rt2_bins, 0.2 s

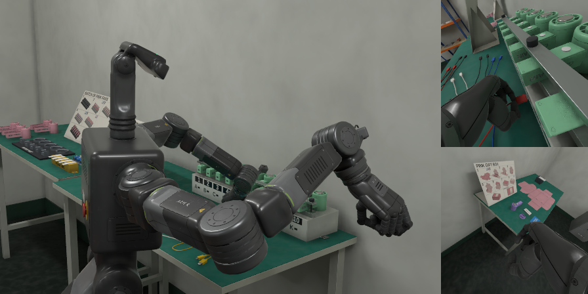R 468 -433 324, 15 26 -96, 65 -76 -10, 14, tips 17 27 106, 17 67 108, 6 44 75, -10 40 66, -22 39 60. L 497 499 20, 30 14 -94, 41 -91 0, 0, tips 17 -39 105, 19 -52 107, 7 -45 63, -10 -43 56, -22 -42 51. Base. Camera -176 -1369 776, 29 92 -25, 95 -30 1

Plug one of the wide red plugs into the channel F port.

0 128 128 128 128 128 128 218 128 128 128 128 128 128 128 128 128 128 128 128 128 128 128 131 129 128 128 128 133 255 128 128 128 128 128 128 128 128 128 128 128 128 128 128 128 128 128 128
